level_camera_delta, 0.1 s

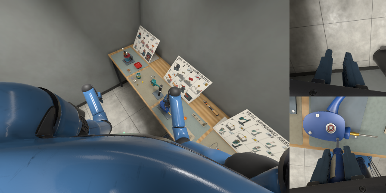R 193 760 326, 0 100 0, 81 0 -59, 24. L -410 804 384, 0 100 0, -95 0 -31, 23. Base. Camera 936, 0 88 48, 100 0 0

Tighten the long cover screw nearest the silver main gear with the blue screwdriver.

R500502500500559500476 L500500500 B500500500
